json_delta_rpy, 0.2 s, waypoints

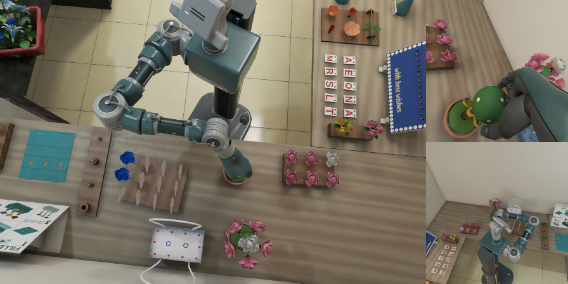R 331 253 255, -2 3 -100, 35 94 2, 50, tips 14 2 125, 15 92 125, 6 43 71, -10 40 65, -21 39 59. Base. Camera 495 241 1238, -19 -11 -97, -49 87 0

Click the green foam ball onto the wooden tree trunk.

{"arm": {"position": {"x": -0.8, "y": -0.6, "z": -3.3}, "rotation": {"roll": -0.2, "pitch": 0.2, "yaw": 0.0}, "grip": 0.73, "thumb": {"thumb_x": 0.0, "thumb_y": -15.0, "thumb_z": -1.0}, "index": {"index_x": 0.0, "index_y": 11.7, "index_z": -1.0}, "middle": {"middle_x": 0.0, "middle_y": 1.0, "middle_z": 3.9}, "ring": {"ring_x": -0.1, "ring_y": -0.1, "ring_z": 0.1}, "little": {"little_x": 0.4, "little_y": 0.0, "little_z": 0.1}}}
